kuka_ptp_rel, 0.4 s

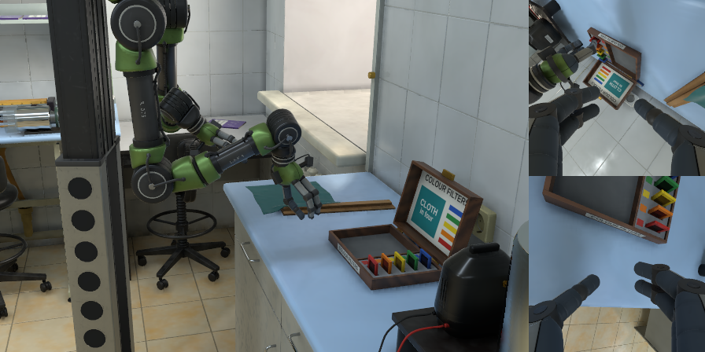R joints -6 -4 121 19 -112 63, 474 -180 143, 44 -23 -87, 49 -75 44, 40, tips 0 -29 146, 12 28 147, -12 28 147. L joints -78 -27 140 -48 -113 2, 304 13 234, 82 -35 -45, 3 81 -58, 39, tips 0 29 145, 12 -28 146, -12 -27 146. Torso joints 781. Base. Camera 336 -1640 759, 2 94 -33, 100 -2 1

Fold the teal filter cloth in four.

R: PTP_REL {A1 -1.43, A2 -0.05, A3 0.40, A4 -0.53, A5 0.09, A6 1.21}
R: GRIP(40.3)
L: PTP_REL {A1 -0.09, A2 -1.56, A3 0.92, A4 0.30, A5 0.63, A6 0.90}
SET_base({forward 0.1, left 39.5, turn_left 6.93})
